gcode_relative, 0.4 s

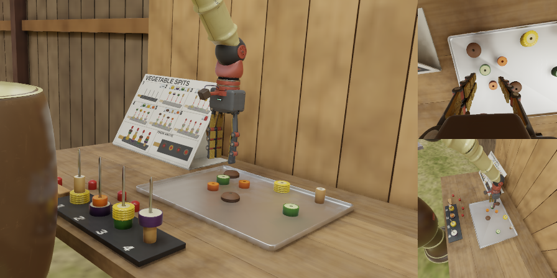R 709 -3 93, -2 0 -100, -10 -100 0, 57. Base. Camera -137 -728 372, 72 66 -21, 69 -73 5

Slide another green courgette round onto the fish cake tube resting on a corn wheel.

G91 G1 X8.0 Y3.2 Z-18.0
